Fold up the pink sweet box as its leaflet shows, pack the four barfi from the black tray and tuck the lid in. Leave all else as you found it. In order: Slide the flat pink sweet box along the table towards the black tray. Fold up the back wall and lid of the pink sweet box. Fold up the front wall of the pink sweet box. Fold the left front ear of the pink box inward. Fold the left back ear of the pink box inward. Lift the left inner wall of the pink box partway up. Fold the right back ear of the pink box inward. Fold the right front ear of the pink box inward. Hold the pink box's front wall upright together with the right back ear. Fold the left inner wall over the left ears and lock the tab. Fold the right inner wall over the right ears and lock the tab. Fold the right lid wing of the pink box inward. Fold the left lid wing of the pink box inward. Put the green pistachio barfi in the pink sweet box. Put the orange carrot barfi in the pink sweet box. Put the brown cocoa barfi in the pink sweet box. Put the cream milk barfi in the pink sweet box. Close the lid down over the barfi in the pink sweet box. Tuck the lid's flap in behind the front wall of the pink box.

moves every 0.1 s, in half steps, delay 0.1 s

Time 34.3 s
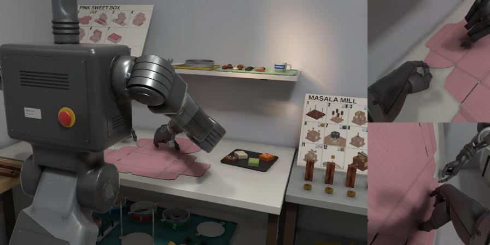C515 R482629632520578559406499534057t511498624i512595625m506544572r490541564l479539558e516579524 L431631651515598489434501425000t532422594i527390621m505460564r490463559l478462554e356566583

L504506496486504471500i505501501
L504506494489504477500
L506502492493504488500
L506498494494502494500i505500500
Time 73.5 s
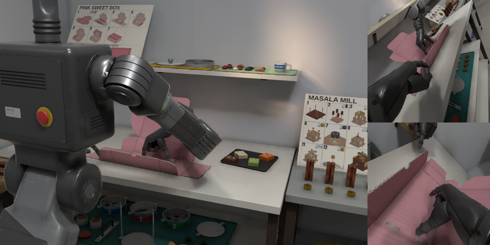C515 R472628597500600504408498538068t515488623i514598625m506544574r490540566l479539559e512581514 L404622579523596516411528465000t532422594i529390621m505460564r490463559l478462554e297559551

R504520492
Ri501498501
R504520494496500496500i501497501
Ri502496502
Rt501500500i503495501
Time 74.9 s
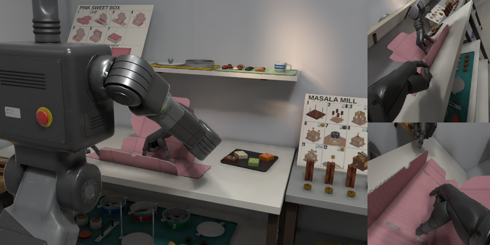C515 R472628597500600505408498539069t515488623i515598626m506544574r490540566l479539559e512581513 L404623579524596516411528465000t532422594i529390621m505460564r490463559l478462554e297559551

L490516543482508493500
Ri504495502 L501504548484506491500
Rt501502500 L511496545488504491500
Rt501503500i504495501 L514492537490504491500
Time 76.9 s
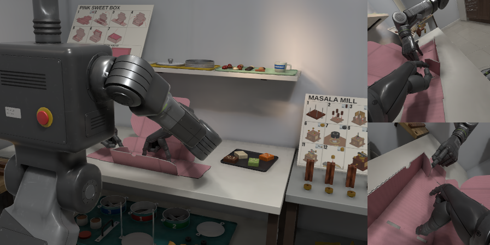C515 R472628597500600504408498539068t516489622i516600625m506544574r490540566l479539559e512581514 L426624600515597481404519522000t532422594i529389621m505460564r490463559l478462554e330561582

Ri502491502 L519498481509522521500
L511498485505512516500
Ri502492502 L504498492
Rt498503501 L500496500502500502500i500501500
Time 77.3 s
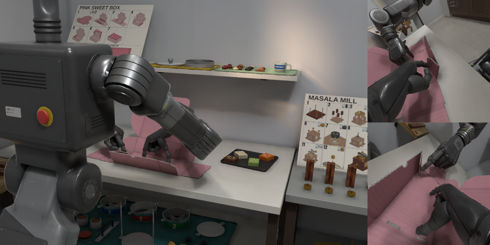C515 R472628597500600504408498539068t516489622i516600625m506544574r490540566l479539559e512581514 L429624597500599485407506535000t532422594i529389621m505460564r490463559l478462554e339558586

L499488510502494496500
L502472530505482488500i500501501
L498456544503472480500
L485446545499470478500
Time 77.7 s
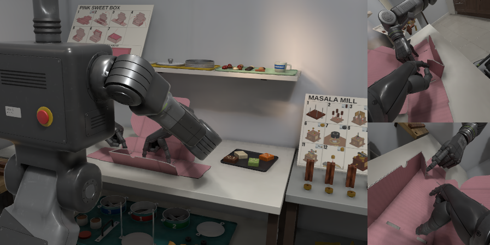C515 R472628597500600504408498539068t515489623i515599626m506544574r490540566l479539559e512581514 L429620601506599487404510528000t532422594i529390621m505460564r490463559l478462554e337557586

L467448548497472476500
L451458549495474476500
Ri502493501 L435476556493476476500e444498469
Ri502494501 L420494570493476478500
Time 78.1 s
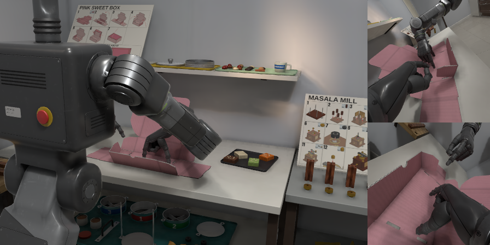C515 R472628597500600504408498539067t515489623i515599626m506544574r490540566l479539559e512581513 L422611611525596488404526508000t532422594i529390622m505460564r490463559l478462554e326556581

L423508578493480482500
Rt499503500 L445516581495484488500
Ri503493502 L477518587496486492500
L502520600496488494500
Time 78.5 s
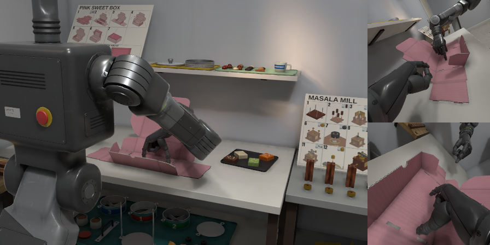C515 R472628597500600504408498539067t515489623i515599625m506544574r490540566l479539559e512581513 L409612627538592488408538494000t532422594i529390622m505460564r490463559l478462554e320558577

L519524597496492496500
L526532578496496498500e602518540
Ri502492502 L533546548496498500500e598516530
L547564517496500502500e595526517
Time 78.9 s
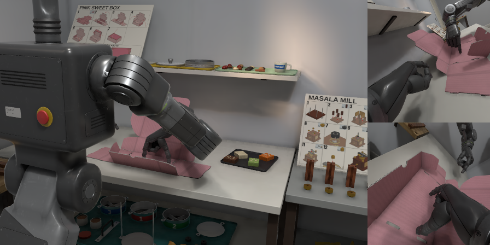C515 R472628597500600504408498539067t515489622i516599625m506544574r490540566l479539559e512581513 L413618645542590487409541488000t532422594i529390622m505460564r490463559l478462554e337564584

L559566491496502502500e582530507
L555544475498502500500e540524496
L542520474e506514494
L521506483
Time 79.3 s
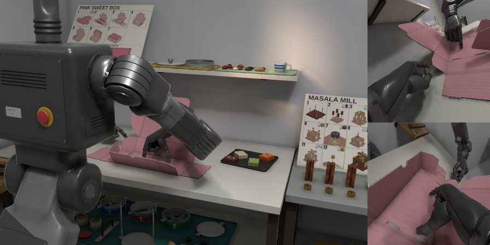C515 R472628597500600504408498539067t515489622i516599626m506544574r490540566l479539559e512581514 L423629643542589484409541488000t532422594i529390622m505460564r490463559l478462554e353569586

Ri502493501
hold
hold
Ri502493502
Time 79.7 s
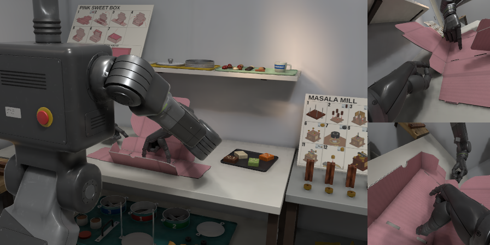C515 R472628597500600504408498539067t515489622i515599625m506544574r490540566l479539559e512581514 L425630641542589484409540488000t532422594i529390622m505460564r490463559l478462554e352570585

Ri502492502
hold
L500498498
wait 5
L501496486500500498500
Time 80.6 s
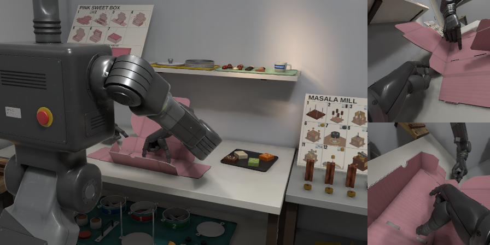C515 R472628597500600504408498539067t515489622i515599625m506544574r490540566l479539559e512581514 L425630641542589484409540488000t532422594i529390622m505460564r490463559l478462554e352570585

L502494472500498498500
L490486459496496498500
L483478451494492498500
Rt499503500 L485478441496484500500
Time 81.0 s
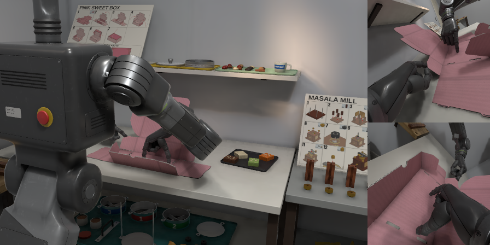C515 R472628597500600504408498539067t515489622i516599625m506544574r490540566l479539559e512581514 L424628636543589484410541486000t532422594i528389621m505460564r490463559l478462554e344570583

L496480434498476502500i501501500
L508482432498472504500e423468478
L518482437498472508500i501499499
L521482451497478514500i501499499
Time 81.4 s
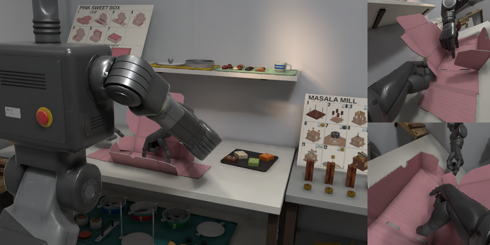C515 R472628597500600504408498539067t515490622i515599625m506544574r490540566l479539559e512581514 L423624623544589490413539469000t532422594i528391622m505460564r490463559l478462554e326566577

L520482465495484518500
Rt500502501 L520484473495488520500e514424537
L519490477495488520500e522432533
L517494481497488516500i502499500e528444530
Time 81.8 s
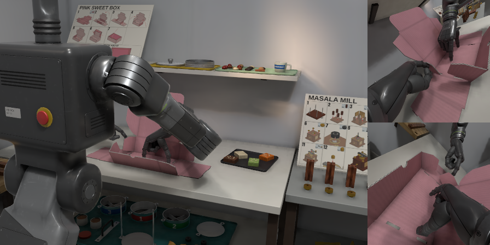C515 R472628597500600504408498539067t515490622i515598626m506544574r490540566l479539559e512581514 L426621617533594492413527458000t532422594i528390621m505460564r490463559l478462554e324552582

L515494481497490514500i502500500e521466519
L515494483497490514500i502500500e514492509
Rt501502500 L523496479499486520500e518518505
L533494476505480524500i501499500
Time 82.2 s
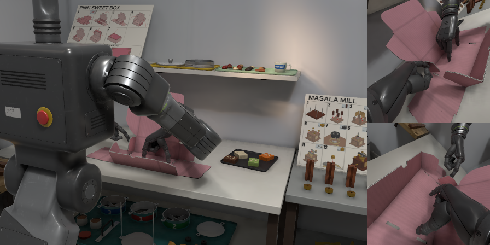C515 R472628597500600504408498539066t515490623i515599625m506544574r490540566l479539559e512581514 L428620613524597493414518451000t532422594i529391621m505460564r490463559l478462554e328545586

L539496476507474526500
L543496480507470524500
L545500485505468520500i500499500
L547506487503466516500
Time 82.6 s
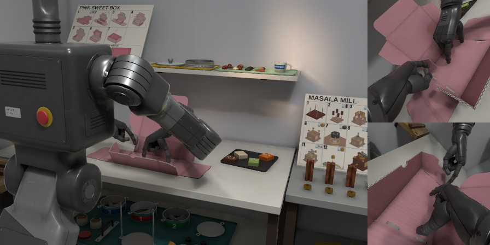C515 R472628597500600504408498539066t515490622i515599625m506544574r490540566l479539559e512581514 L435620609508600499423506437000t532422594i530390621m505460564r490463559l478462554e335551588

Rt502502501 L541510492503472510500
L532514500506482502500i500499499
Rt502502500 L518512503504490498500i500500499
L508506500502496498500i500499499
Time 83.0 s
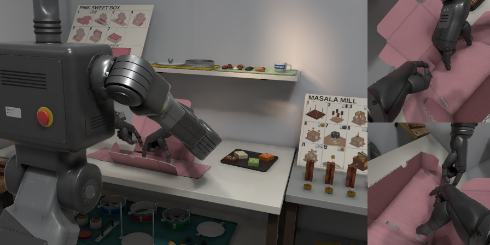C515 R472628597500600504408498538066t515490623i516598626m506544574r490540566l479539559e512581514 L443622608503600503435504424000t532422594i529390621m505460564r490463559l478462554e347557590

Rt502502500 L498498494504502498500i499500500
Rt503502501 L489492485506506494500
L474480470511508491500
L456466457515510487500e431492482
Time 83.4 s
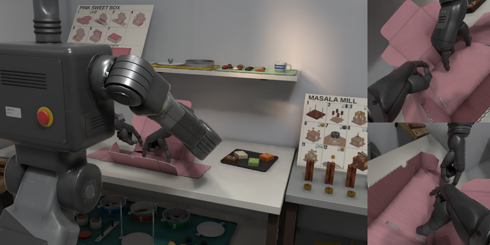C515 R472628597500600504408498538066t516490622i516599626m506544574r490540566l479539559e512581514 L442622606506600506434508426000t532422594i528390621m505460564r490463559l478462554e346558589

Rt503502500i501493502 L444448457511510491500e425476482
L438436470500506500500e429452488
L432440490492502508500
L424458506489500511500
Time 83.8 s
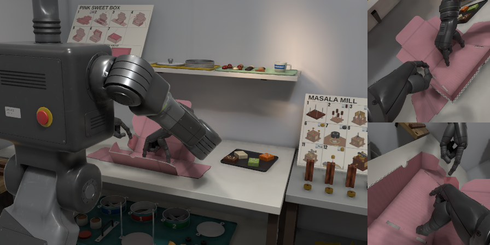C515 R472628597500600504408498538066t516490622i515599626m506544574r490540566l479539559e512581514 L431611599510599511431515430000t532422594i528390621m505460564r490463559l478462554e332554586

Ri502494501 L411482521485498513500
L400500534483496513500
Ri502495501 L398512540483494515500
L402518540483496517500
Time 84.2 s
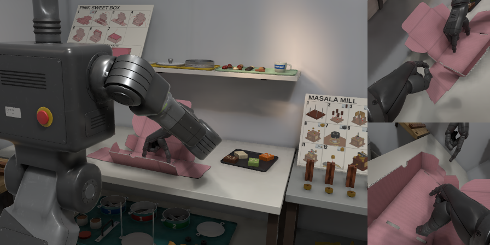C515 R472628597500600504408498538066t516490622i515599625m506544574r490540566l479539559e512581514 L411608604502600501431502427000t532422594i528390621m505460564r490463559l478462554e318544580

L420524538487498519500
L436530532495498524500e492488496
L452540525502498530500
L463546520508500535500
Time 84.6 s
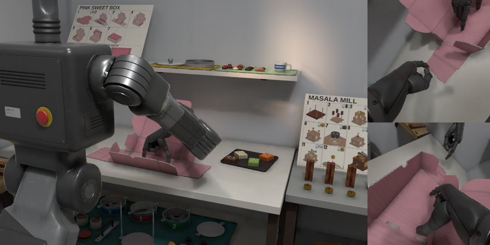C515 R472628597500600504408498538066t516490622i515599625m506544574r490540566l479539559e512581514 L395614611487599494434487426000t532422594i528390621m505460564r490463559l478462554e312541576

L479536511508500529500
L492516504
L500502500
hold
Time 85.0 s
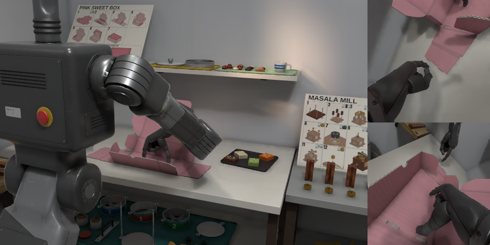C515 R472628597500600504408498538066t516490622i516599625m506544574r490540566l479539559e512581514 L390620613472596498436480426000t532422594i528390621m505460564r490463559l478462554e315542578

Ri502494501
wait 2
Ri501493502
hold
Ri501492502
hold
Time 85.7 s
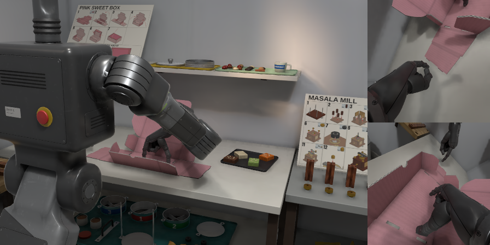C515 R472628597500600504408498538066t516490622i515599626m506544574r490540566l479539559e512581514 L390620613472596498436480426000t532422594i528390621m505460564r490463559l478462554e315542578

hold
hold
hold
Ri502493501
hold
hold
Ri502493502
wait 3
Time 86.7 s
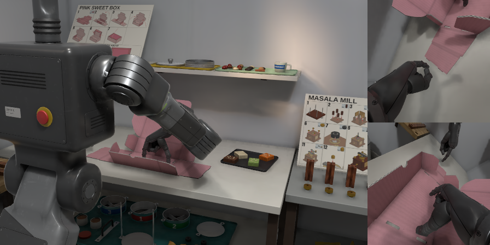C515 R472628597500600504408498538066t516490622i515599626m506544574r490540566l479539559e512581514 L390620613472596498436480426000t532422594i528390621m505460564r490463559l478462554e315542578

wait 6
L504520496502500504500
L506540494504500506500
L508538494504500506500
L508520496
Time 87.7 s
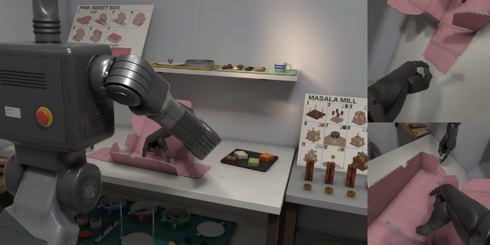C515 R472628597500600504408498538066t516490622i515599626m506544574r490540566l479539559e512581514 L390624613470595499437479425000t532422594i528390621m505460564r490463559l478462554e317544579

Ri502494501 L508506496500500500500i501500500
L508506494
L510506495494500498500
L510506495492500494500i503499500
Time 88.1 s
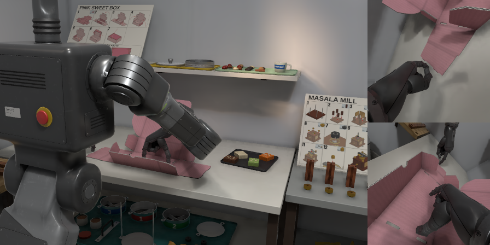C515 R472628597500600505408498538066t516490622i515599625m506544574r490540566l479539559e512581514 L392626612470595501437481425000t532422594i527391621m505460564r490463559l478462554e318546580

Ri502493502 L504508496489502483500i504500500
L498510498485502475500
L494512498480502469500
L496514498478502467500i505501500
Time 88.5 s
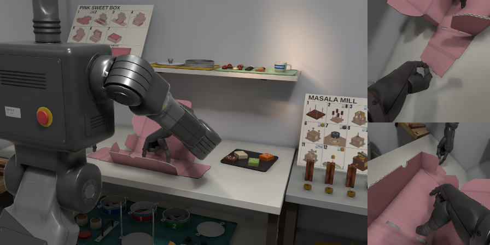C515 R472628597500600504408498538066t516490622i515599626m506544574r490540566l479539559e512581514 L393627612481598495435484426000t532422594i527390621m505460564r490463559l478462554e315545577

L498512500478502467500
L498512498478504467500i506502501
L500512498476504467500
L502512498476504469500
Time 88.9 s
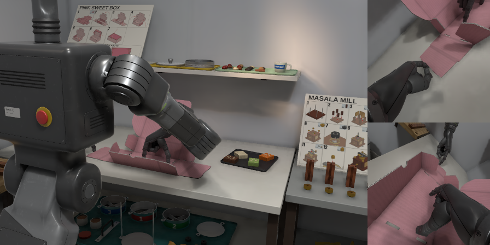C515 R472628597500600505408498538066t516490622i515598626m506544574r490540566l479539559e512581514 L392629612505598482432490428000t532422594i527389621m505460564r490463559l478462554e310544573

L502512498480504473500i507502501
Ri502494501 L504510496483506477500i507502500
L508506494489506485500i507501500
Ri502495501 L510502493493504490500
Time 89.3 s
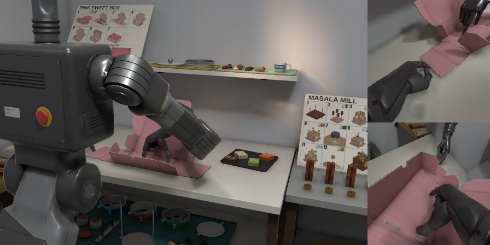C515 R472628597500600504408498538066t516490622i515598626m506544574r490540566l479539559e512581514 L391630613524592470430495429000t532422594i528389622m505460564r490463559l478462554e308546571

L515496487495502486500i506502500
Ri502494502 L519490485497500476500i507501500
L521484485504498472500
L515482491512498473500i504500499
